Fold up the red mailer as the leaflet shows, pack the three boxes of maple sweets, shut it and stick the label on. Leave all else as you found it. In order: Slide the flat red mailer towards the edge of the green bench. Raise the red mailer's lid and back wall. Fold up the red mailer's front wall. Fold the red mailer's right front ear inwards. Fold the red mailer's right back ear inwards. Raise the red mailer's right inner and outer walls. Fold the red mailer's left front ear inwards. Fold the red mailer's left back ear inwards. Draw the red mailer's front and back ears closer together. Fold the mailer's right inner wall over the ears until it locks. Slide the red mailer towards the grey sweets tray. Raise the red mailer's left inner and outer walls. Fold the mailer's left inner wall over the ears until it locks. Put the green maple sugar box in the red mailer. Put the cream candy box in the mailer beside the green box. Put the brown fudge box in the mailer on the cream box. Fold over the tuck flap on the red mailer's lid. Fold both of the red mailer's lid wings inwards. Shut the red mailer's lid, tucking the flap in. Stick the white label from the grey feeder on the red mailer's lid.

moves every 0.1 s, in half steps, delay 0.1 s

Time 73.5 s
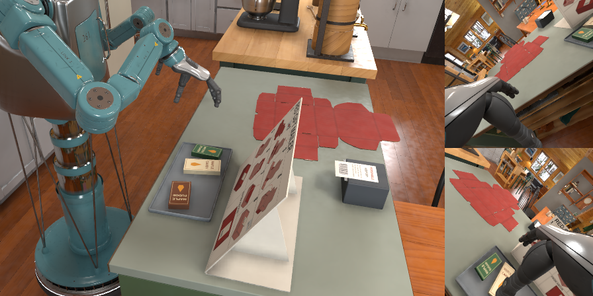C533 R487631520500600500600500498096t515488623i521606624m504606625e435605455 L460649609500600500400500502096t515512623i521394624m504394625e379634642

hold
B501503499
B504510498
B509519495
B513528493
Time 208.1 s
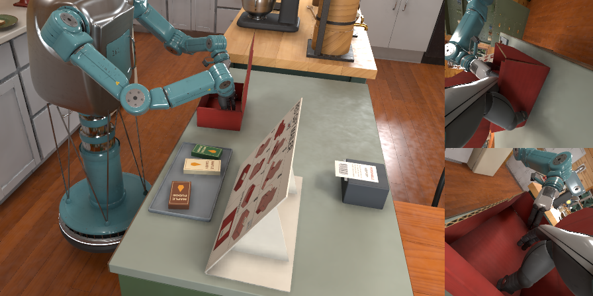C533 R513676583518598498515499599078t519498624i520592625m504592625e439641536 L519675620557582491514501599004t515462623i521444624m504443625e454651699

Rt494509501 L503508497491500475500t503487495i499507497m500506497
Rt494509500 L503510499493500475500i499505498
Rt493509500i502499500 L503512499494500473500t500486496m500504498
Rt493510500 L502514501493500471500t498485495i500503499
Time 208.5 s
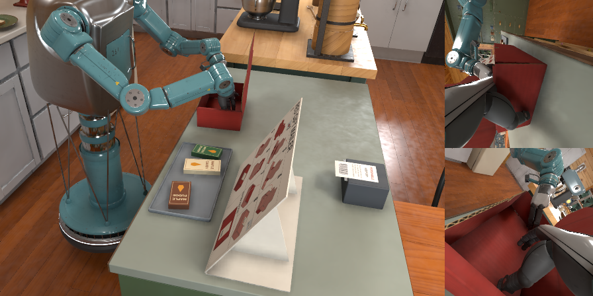C533 R513676583518598498516499599078t519499624i520593625m504592625e439641536 L519673619568572488514504599005t520465623i520445623m504445624e449654702

Rt493509500 L502518501492500468500t497485495i500505498m500502499
Rt494509500 L501520503493502466500i500504498
Ri502498500 L499524502493502465500
L499526502495504470500
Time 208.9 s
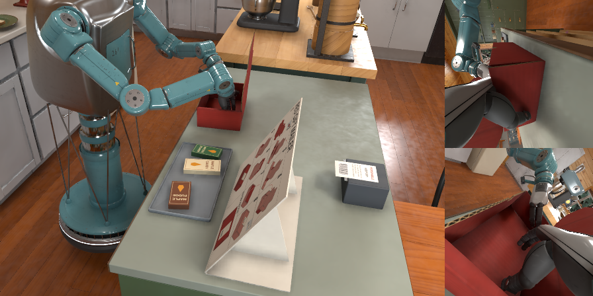C533 R513676583518598499516498599074t512503624i521593625m504592625e439641536 L520671619578561486512507599006t520466624i521446623m504445624e444656703

Rt499506501i502497501
Rt501504501
Rt503503501
Rt504501501 Lt497485495
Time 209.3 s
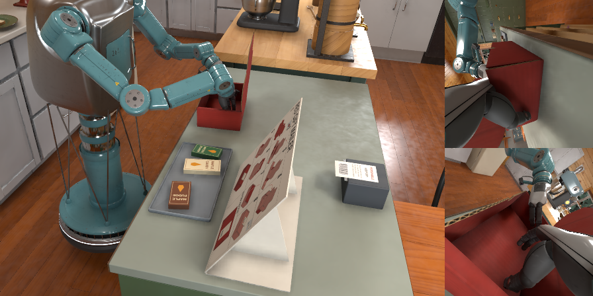C533 R514676583519598499515498599071t510506624i522592625m504592625e439641536 L520671619581558487512507599006t520466624i521446623m504445624e442658703

Rt505501501
Rt506500501
Rt506499501i501497501 Lt498492498i500502500m500501500
Rt507499500 Lt500499500i500500501m500501500
Rt508498500i500498500 Lt500501500i500499500m500499500
Rt509497500 Lt500501500i500498500m500498500
Lt500501500i500497500m500497500
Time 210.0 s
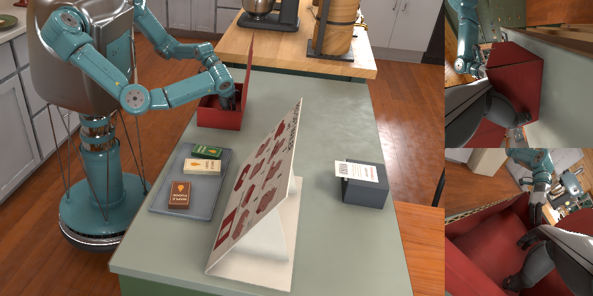C533 R514676583519598499515498599072t511505624i522592625m504592625e439641536 L520671619581557486513507599010t520469625i521445623m504444624e442658703

Rt510497500 Lt500501499i500496500m500496500
Rt511496500 Lt498508499i500489501m500489500
Rt512496500 Lt496515499i500483502m500484501
Rt512496500 Lt495518500i500479502m500482501
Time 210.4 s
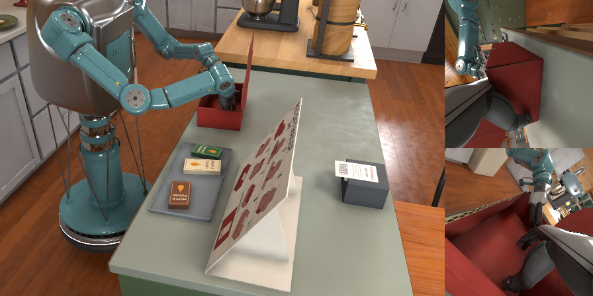C533 R514676583519598499514498599073t513504624i522591625m504592625e439641536 L520671618581556485513507599022t520473624i521437624m504436624e442658703

Rt511496500i499499500 Lt497517500i500478501m500481501
Lt498516500i500480500m500481500
L499532506i500488500
Ri500499501
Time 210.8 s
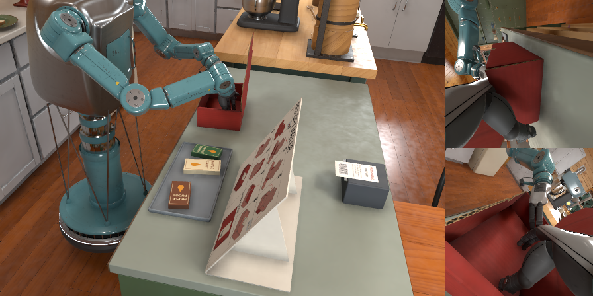C533 R514676583519598498514499599076t517500624i521592625m504592625e439641537 L520671618581556485513508599068t515494624i521411626m504412625e442657703

Rt506499501
Rt504501501
Rt502502501
R500528496t500503501 L499528506500502489500
Rt499504501 L499520506499502491500
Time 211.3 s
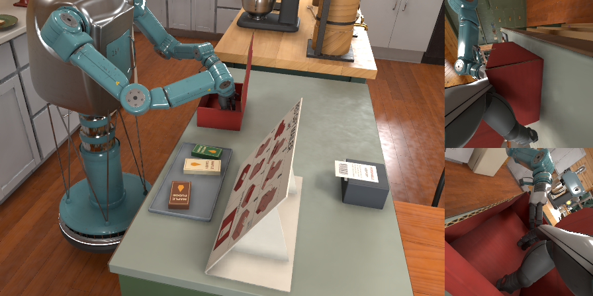C533 R513676583519598498515499599079t520498624i521592626m504592625e439641537 L520671618581556485513508599075t515498624i521408626m504408625e442657703

Rt498504501 L500512504499504491500
Rt497505500i501499500 L502504505501504492500
Rt497506500 L502494505500502496500
Rt496507500 L503484503499502497500
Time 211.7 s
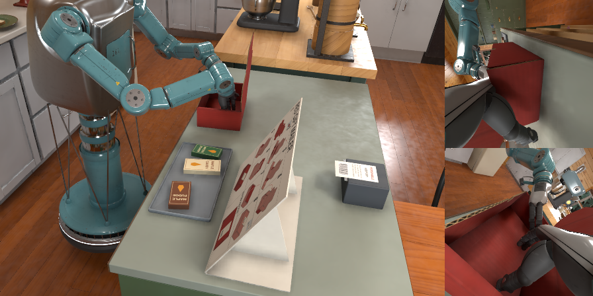C533 R513676583518598498515499599078t520498625i521592626m504592625e439641536 L520670619581557485513506599075t515498624i521408626m504408625e443657704

Rt495507500i501499500 L504470502498504499500
Rt494508500 L503456499499502506500e520486500
Rt494509501 L503446499502502516500e534480493
Rt493509501i501499500 L498440499503502528500
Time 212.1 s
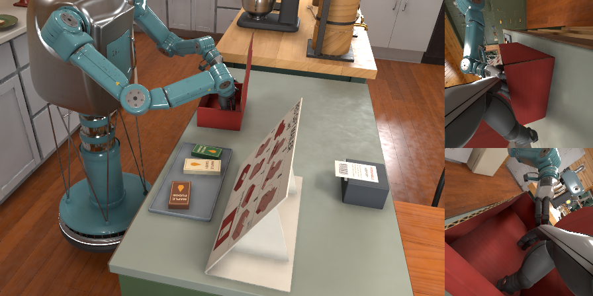C533 R513676583518598498516499599078t518499624i521592625m504592625e439641536 L520663619578560484514507599075t515498624i521408626m504408625e447654704

Rt494509501 L497452501504502526500
L500478500503502514500
L503498499500500504500
Ri501498500
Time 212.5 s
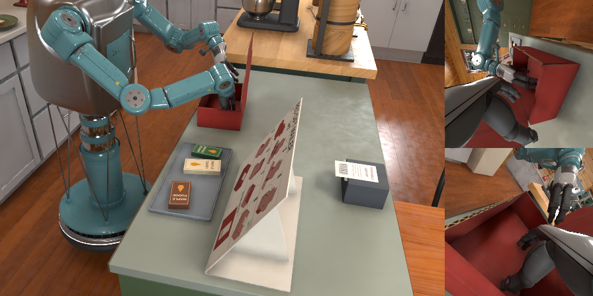C533 R514676583518598499516499599075t513502624i521592625m504592625e439641536 L519655619570570485515507599075t515498624i521408626m504408625e453650703

Rt500505500
R499522497t503504500i500495500m500497500 L501500503
R499496497t504504500i500493500m500495500 L496490516498494506500
R499466497t505504500 L490478535497486512500
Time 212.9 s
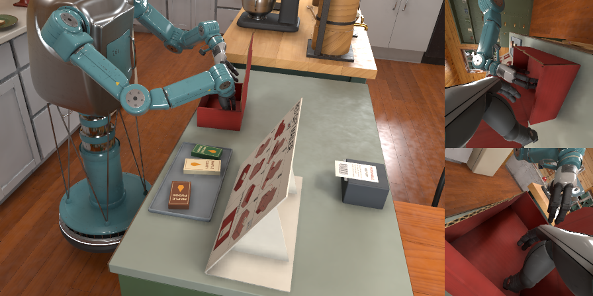C533 R514676583518598499515498599071t510505624i521592625m504590625e439641536 L518654620569571485514507599075t515498624i521408626m504408625e453650703

R501430498t503503500i500494501m500495500 L479478560493476521500
R498412499t501504500i500496501m500498500 L467484582491466527500
R497410497t501501500i500499500m500498500 L465490592492462529500
R496416485 L465490592491462531500e462492549
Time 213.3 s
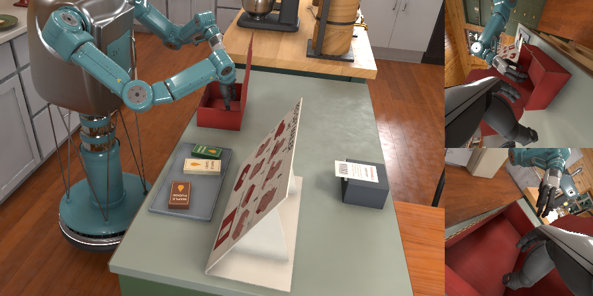C533 R513662583518598499515498599059t515510624i521584626m504585625e441637535 L513650634559580494493513599075t515498624i521408626m504408625e450649710

R487438455501504503500t500499500 L467490593491462531500e460490548
R476462424504508502500 L466490594491462531500e459486550
R469484404504508502500 L466492594491462531500
R468494397503508503500 L467492593491462531500
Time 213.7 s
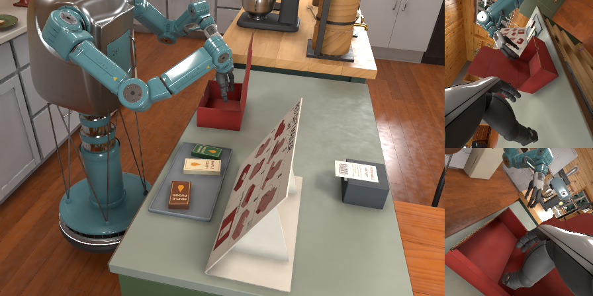C533 R510650571518598500519497598060t515510624i521584625m504585625e441633528 L505648654540591502463515592075t515498624i521408626m504408625e442646721

R468498397503508503500 L466490594491462531500
R468500397504508502500 L466490594491462531500
R467500395504508502500 L466492594491462531500e454488531
R467500395501508503500 L467492593492464529500e458494521
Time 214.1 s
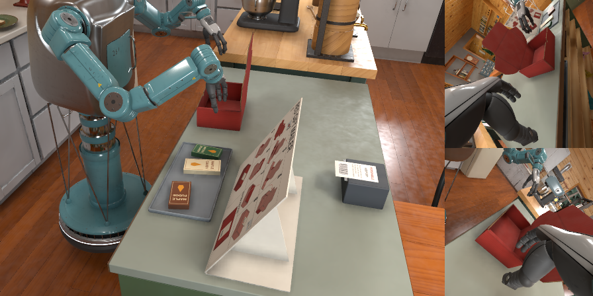C533 R502649550516599502524494597060t515509624i521584625m504585625e432634515 L497646674518598503437509577075t515498624i521408626m504408625e432641731

R468508397501508503500 L471494583493468527500
R468516402 L477496569493472521500
R472522412502502501500 L487498540496484514500
R478524430
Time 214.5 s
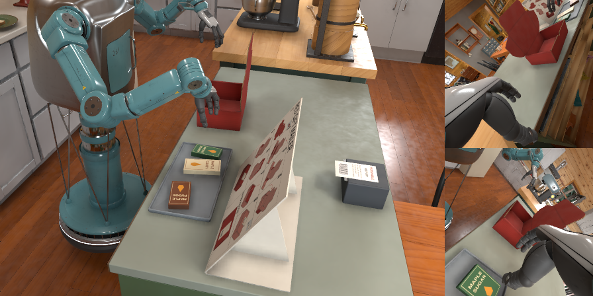C533 R495651528516599502529494596060t515509624i521584625m504585625e421634506 L491645690501600500421501561075t515498624i521408626m504408625e424641735

R489516460
L502502501
R500500500
R500500500
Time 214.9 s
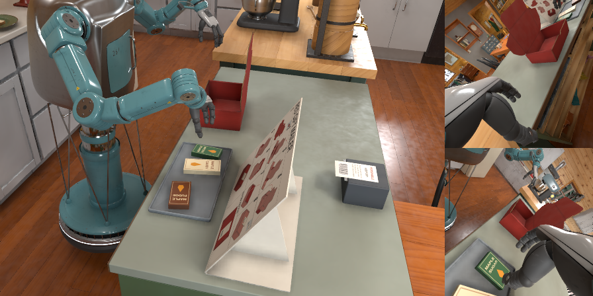C533 R493653521515599503529493595060t515509624i521584625m504585625e417633502 L491645691500600500421500561075t515498624i521408626m504408625e424640735

hold
hold
L500500500
L497498501
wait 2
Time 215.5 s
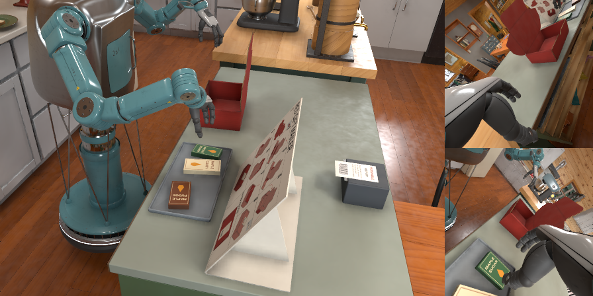C533 R493654521515599502529493595060t515509624i521584625m504585625e417633502 L491645691500600500421500561075t515498624i521408626m504408625e424640735

hold
R504526500
R506552501
R506566501
R506564501498498499500
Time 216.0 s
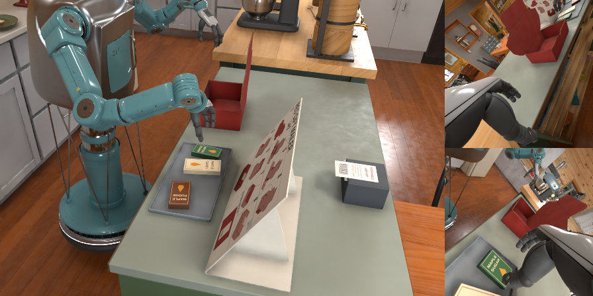C533 R494659521515599503529493595060t515509624i521584625m504585625e417635503 L491645691500600500421500561075t515498624i521408626m504408625e424640735

R504554500
R503544499
R500538500
R500534500
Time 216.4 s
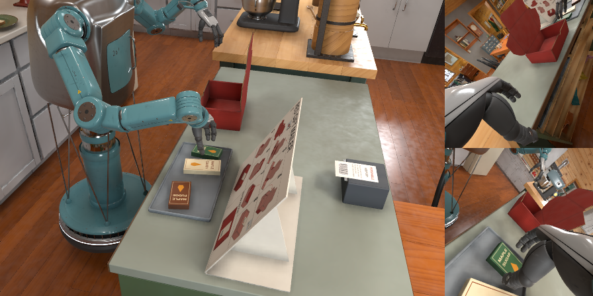C533 R495670521516599502528494596060t515509624i521584625m504585625e416639505 L491645691500600500421500561075t515498624i521408626m504408625e424640735

R500520500
hold
hold
hold
Rt500505500i500494500m500495500
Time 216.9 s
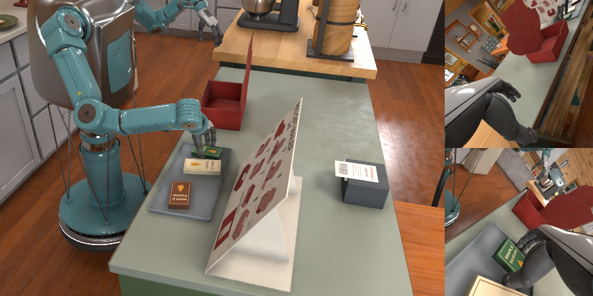C533 R495675521516599502528494596060t515509624i521584625m504585625e415640506 L491645691500600500421500561075t515498624i521408626m504408625e424640735

hold
Rt500505500m500495500
Rt500504500i500495500m500495500
Rt500504500i500495500m500495500
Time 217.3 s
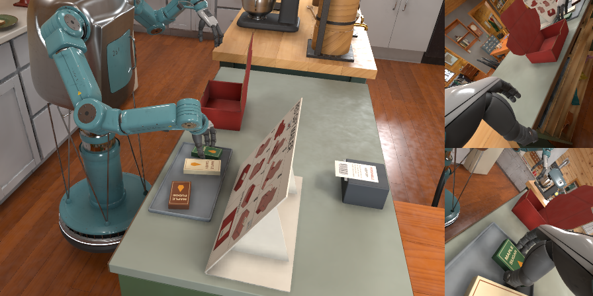C533 R494675521516599502528494596050t515514624i521578625m504580625e415640506 L491645691500600500421500561075t515498624i521408626m504408625e424640735

Rt500499500i500500501m500495500
Rt500502500i500499500m500499500
Rt500507499i500497499
Rt501513499i500493499m500498499
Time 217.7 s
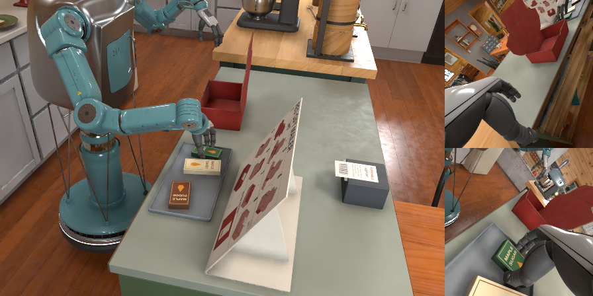C533 R494675521516599502528494596048t515514624i521577626m504577626e415640506 L491645691500600500421500561075t515498624i521408626m504408625e424640735

Rm500497499
Rt501513499i500492499m500495499
Ri500491499m500494499
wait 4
R500480500
R500456500
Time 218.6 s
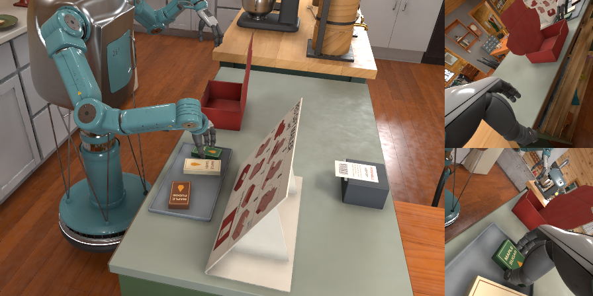C533 R495675521516599502528494596045t515516625i522576625m504576625e415640506 L491645691500600500421500561075t515498624i521408626m504408625e424640735

R500432500
R500420504
R502416525
R507426551502498501500
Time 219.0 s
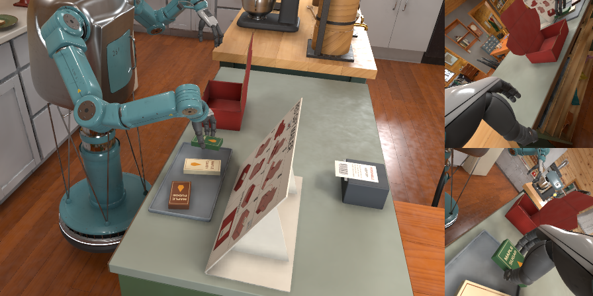C533 R495662521516599502528494596045t515516625i522575625m504576625e417636504 L491645691500600500421500561075t515498624i521408626m504408625e424640735

R510452578502494501500
R513478597500494500500
R514490606500494500500
R513492608500494500500
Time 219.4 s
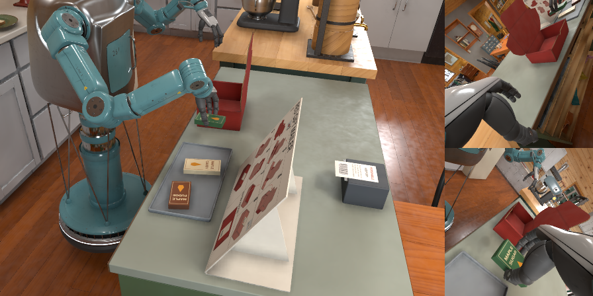C533 R497651536515599502525494597045t515516625i522575625m504576625e423635508 L491645691500600500421500561075t515498624i521408626m504408625e424640735

R513494608500494500500
R514494606
R514492606502496501500
R512492605502494501500
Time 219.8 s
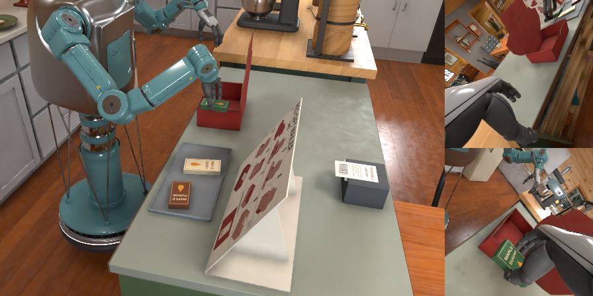C533 R500650559515599503522494597045t515516625i522575625m504576625e431637517 L491645691500600500421500561075t515498624i521408626m504408625e424640735

R514492606501494498500
R514494606501494498500
R514492606500494500500
R513492603500494500500e535480550
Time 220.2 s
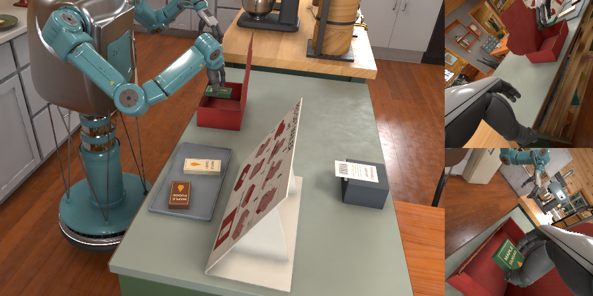C533 R503648581515599504518494598045t515516625i522575625m504576625e439636528 L491645691500600500421500561075t515498624i521408626m504408625e424640735

R511492592e530476541
R508496573501496498500
R505498544
hold
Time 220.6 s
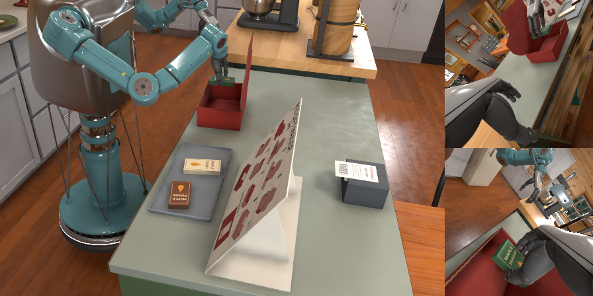C533 R505647601515599504514494599045t515516625i522575625m504576625e446632539 L491645691500600500421500561075t515498624i521408626m504408625e424640735

R500498500
hold
hold
hold
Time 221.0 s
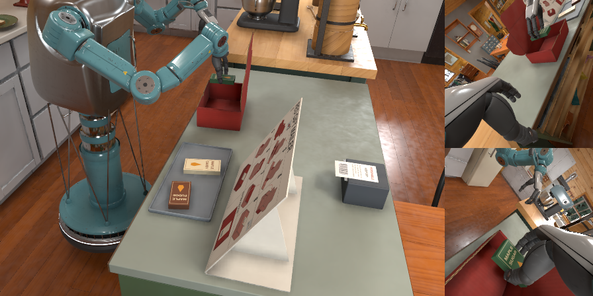C533 R506647603515599504514494599045t515516625i522575625m504576625e446632540 L491645691500600500421500561075t515498624i521408626m504408625e424640735

R512522498
R520546498
R520564498
R513568499
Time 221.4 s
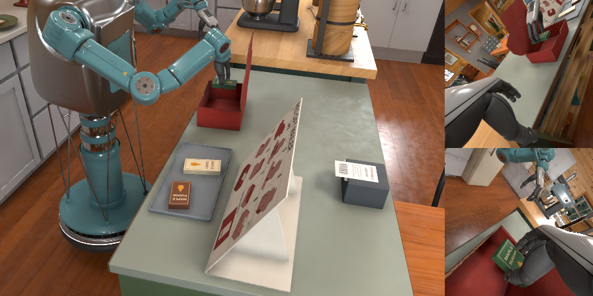C533 R508653602515599504514494599045t515516625i522575625m504576625e446633541 L491645691500600500421500561075t515498624i521408626m504408625e424640735

R505570498
R503566499
R501554498
R500538500
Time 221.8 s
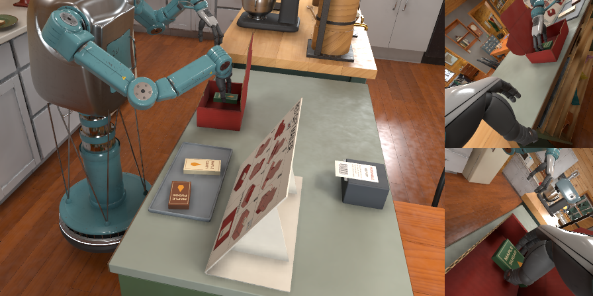C533 R510668602515599504514494599045t515516625i522575625m504576625e443638542 L491645691500600500421500561075t515498624i521408626m504408625e424640735

R500530500
R500526500
R500516500
hold
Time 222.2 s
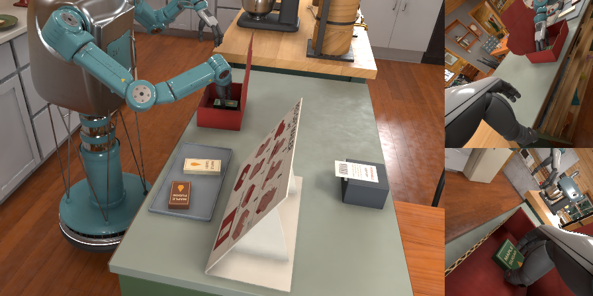C533 R510674602515599504514494599045t515516625i522575625m504576625e441641543 L491645691500600500421500561075t515498624i521408626m504408625e424640735

R500500500
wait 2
Rt500507499i499496499m500498499
Rt499500500i500499500m500499500
Rt500499500i500501500m500501500
Rt500499500i500502500m500502500
Rt500499500i500503500m500503500
Rt500498500i500503500m500503500
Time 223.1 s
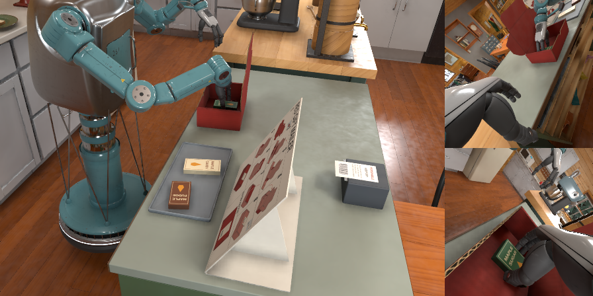C533 R510674602515599504514494599049t515514625i521577625m504578626e441641543 L491645691500600500421500561075t515498624i521408626m504408625e424640735

Rt500495500i500505500m500505500
Rt500497500
hold
hold
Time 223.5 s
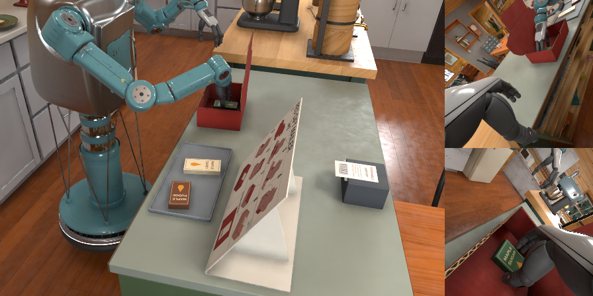C533 R510674602515599504514494599057t515510625i521582625m504582625e441641543 L491645691500600500421500561075t515498624i521408626m504408625e424640735

hold
hold
Rt500501500
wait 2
R500476500t500494500i500506500m500506500
R497452501t500489500i500511500m500510500
R493430501
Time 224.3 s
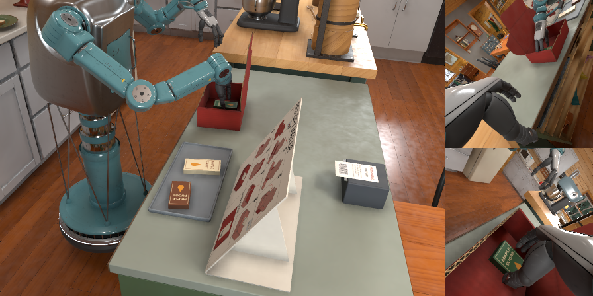C533 R510671602515599504514494599063t515508625i521586626m504586626e441641542 L491645691500600500421500561075t515498624i521408626m504408625e424640735

R489420500
R483406495
R478406484
R478432449499498502500
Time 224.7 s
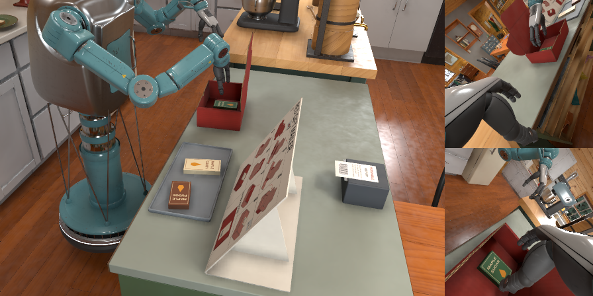C533 R507653601516599504514494599078t515500625i521593625m504593625e444635540 L491645691500600500421500561075t515498624i521408626m504408625e424640735

R482466414
R486490396497496501500
R487500392
R487502392497496501500
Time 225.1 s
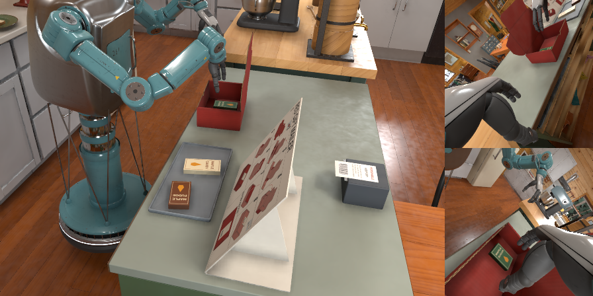C533 R503646584515599503512495599078t515500625i521593625m504593625e442633530 L491645691500600500421500561075t515498624i521408626m504408625e424640735

R486502390497496501500
R486502390497496501500
R488502391496496500500
R487502392
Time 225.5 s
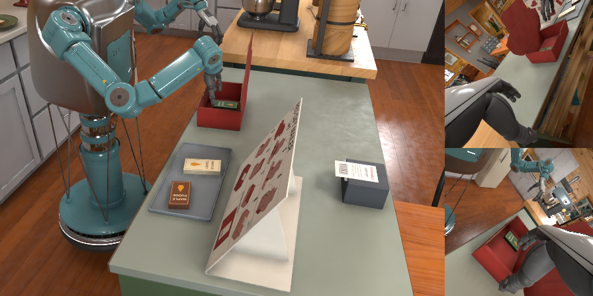C533 R500647560515599502509496600078t515500625i521593625m504593625e435632517 L491645691500600500421500561075t515498624i521408626m504408625e424640735

R487502392497498503500
R485502392497496503500
R488502391496496500500
R488506391
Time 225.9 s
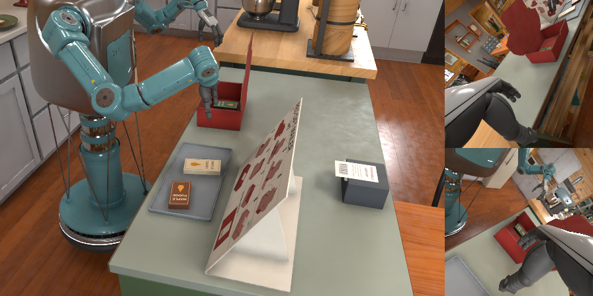C533 R496647534514599500506499600078t515500625i521593625m504593625e428628506 L491645691500600500421500561075t515498624i521408626m504408625e424640735

R487510392497498501500
R486520394
R487526397
R488528410
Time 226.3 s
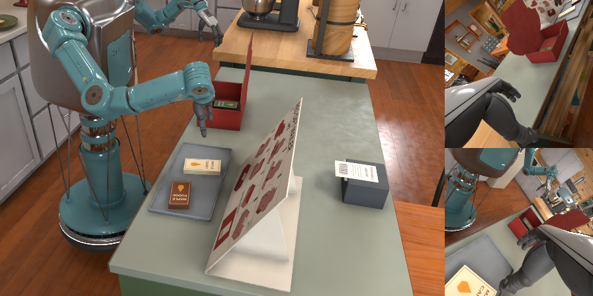C533 R493650514514599500505499600078t515500625i521593625m504593625e424624502 L491645691500600500421500561075t515498624i521408626m504408625e424640735

R490524426498500499500
R496514459
R498504484
hold
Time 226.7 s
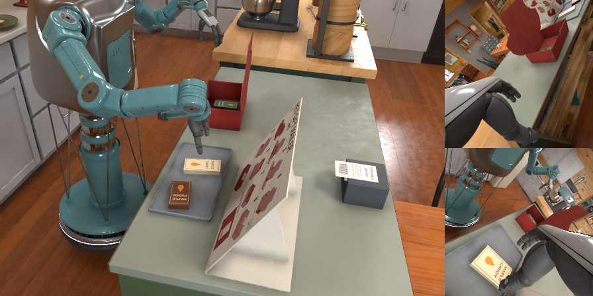C533 R492654502514599500505500600078t515500625i521593625m504593625e423622500 L491645691500600500421500561075t515498624i521408626m504408625e424640735

R500500500
hold
R500514500t500499500
R500538500500498500500t500503500i500497500m501498500
R499558497t500501500i500498500m500499500
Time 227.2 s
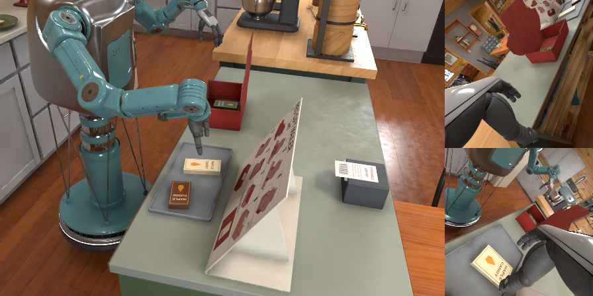C533 R492655501514599499505500600078t515500625i521593625m504593625e423622500 L491645691500600500421500561075t515498624i521408626m504408625e424640735

R500564496500498500500m500499500
R500560496500498500500t500505500i500496500m500498499
R501548498500498500500t500499500i500499500m500499500
R500540500t500504500i500497500m500499500
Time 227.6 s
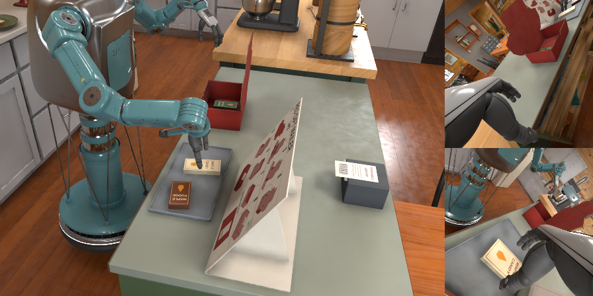C533 R491667501514599500504500600074t515502625i521591625m504591625e423626502 L491645691500600500421500561075t515498624i521408626m504408625e424640735

R500536500t500498500i500503500m500501501
R500528500m500501500
hold
hold
